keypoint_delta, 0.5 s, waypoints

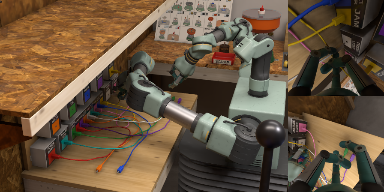R 112 771 1807, -49 81 31, 68 59 -43, 28, tips 0 28 103, 17 10 147, -17 10 147. L -114 800 1750, -43 77 47, -87 -49 1, 13, tips 0 -28 100, 7 -3 143, -7 -4 143. Base. Camera 846, 0 42 91, 100 1 0

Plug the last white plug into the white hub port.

R500500500497497502503503498t500500500i500500499m500500500 L491502511511509497488496497i490503494m509502495 B500500500
